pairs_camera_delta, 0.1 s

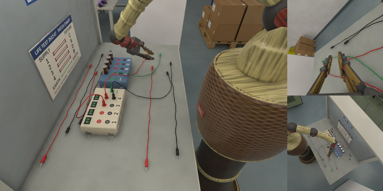R 43 -257 1156, 67 20 71, -19 98 -10, 22. Base. Camera 730, 0 -73 -68

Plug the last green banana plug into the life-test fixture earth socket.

position x=+10 y=-14 z=+20 rotation rx=-0.1 ry=+1.5 rz=+9.4 | base forward=+0 left=+0 turn_left=+0.0
